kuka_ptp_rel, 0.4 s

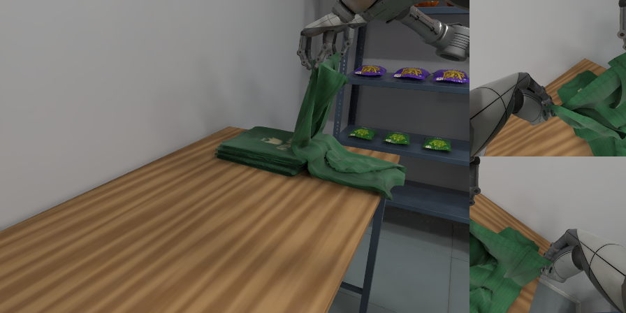R joints 84 46 -51 90 57 -89 57, 781 -153 349, 7 0 -100, 100 -1 7, 1, tips 17 44 134, 25 61 136, 7 60 136, -11 53 131. L joints 114 44 -97 87 80 -62 73, 785 65 348, 7 0 -100, -100 0 -7, 0, tips 18 -46 133, 25 -59 135, 7 -59 135, -11 -54 132. Torso joints 656. Base. Camera 429 1095 475, 48 -80 -36, -86 -52 0

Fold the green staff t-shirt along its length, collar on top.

R: PTP_REL {A1 0.02, A2 -0.38, A3 -0.22, A4 -0.97, A5 -0.04, A6 0.42, A7 -0.45}
R: GRIP(0.4)
L: PTP_REL {A1 -0.34, A2 -0.47, A3 -0.02, A4 -0.98, A5 0.22, A6 0.21, A7 -0.59}
L: GRIP(0.3)
SET_base({forward -90.9, left -0.1, turn_left 0.02})
